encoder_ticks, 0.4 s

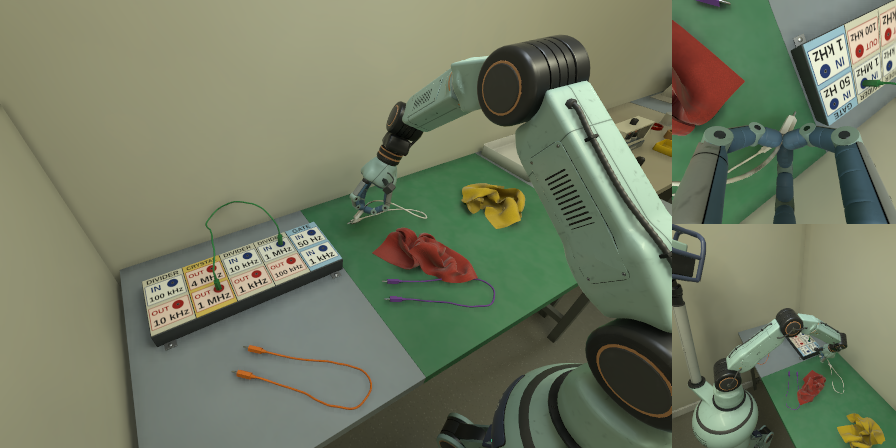R joints 33 42 80 34 59 -64, 528 -235 102, 20 36 -91, 96 13 26, 2, tips 0 -11 132, 7 3 130, -6 5 132. Torso joints 273. Base. Camera 182 381 671, 43 -62 -66, -82 -58 1
2427,2526,2957,2440,2714,1325,2,0,-11,132,7,3,130,-6,5,132,273,0,0,2048

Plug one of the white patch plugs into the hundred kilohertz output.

2261,2338,3102,2202,2568,1396,0,0,-5,128,0,1,126,4,-2,124,273,0,0,2048
